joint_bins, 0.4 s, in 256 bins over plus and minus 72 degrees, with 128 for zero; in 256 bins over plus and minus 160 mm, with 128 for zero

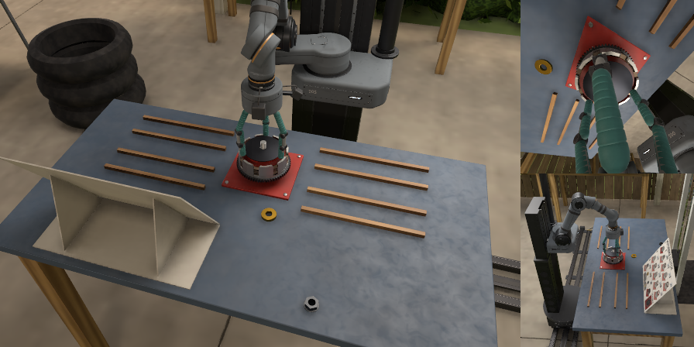R joints 74 -82 20 107 -16 62 12, 437 -105 94, 0 0 -100, -37 -93 0, 102. Torso joints 725. Base. Camera 1309 148 893, -68 -21 -70, -27 96 -2

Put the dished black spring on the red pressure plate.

128 128 128 128 128 128 128 231 128 128 128 128
